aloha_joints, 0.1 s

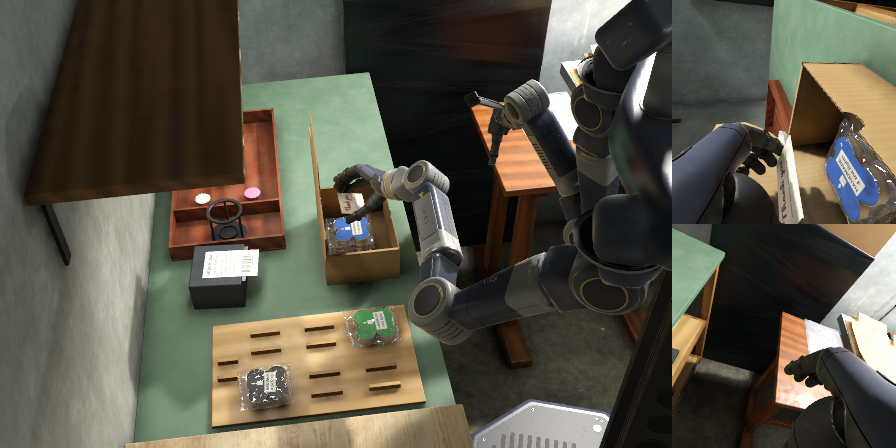R joints 42 -2 -13 139 -28 -106 45, 279 -399 163, 17 0 -99, 7 -100 1, 96, tips 15 -12 123, 21 106 124, 4 106 125, -13 107 122, -28 104 102. L joints -13 54 -69 69 0 -55 2, 564 -181 127, 70 22 -68, -34 94 -5, 73, tips 15 -7 124, 21 -98 125, 4 -92 126, -13 -90 122, -27 -91 109. Torso joints 609. Base. Camera 253 1030 1250, 20 -70 -69, -97 -23 -4
[-0.219, 0.936, -1.204, 1.196, 0.002, -0.961, 0.041, 0.76, 0.015, -0.007, 0.124, 0.021, -0.098, 0.125, 0.004, -0.092, 0.126, -0.013, -0.090, 0.122, -0.027, -0.091, 0.109, 0.734, -0.034, -0.236, 2.429, -0.489, -1.843, 0.789, 1.00, 0.015, -0.012, 0.123, 0.021, 0.106, 0.124, 0.004, 0.106, 0.125, -0.013, 0.107, 0.122, -0.028, 0.104, 0.102, 0.609, 0.000, 0.000, 0.000]

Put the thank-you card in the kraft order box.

[-0.221, 0.922, -1.208, 1.182, -0.015, -0.943, 0.052, 0.61, 0.015, -0.010, 0.124, 0.021, -0.094, 0.126, 0.004, -0.092, 0.126, -0.013, -0.090, 0.122, -0.027, -0.091, 0.109, 0.734, -0.034, -0.236, 2.429, -0.489, -1.844, 0.788, 1.00, 0.015, -0.012, 0.123, 0.021, 0.106, 0.124, 0.004, 0.106, 0.125, -0.013, 0.107, 0.122, -0.028, 0.104, 0.102, 0.609, 0.000, 0.000, 0.000]
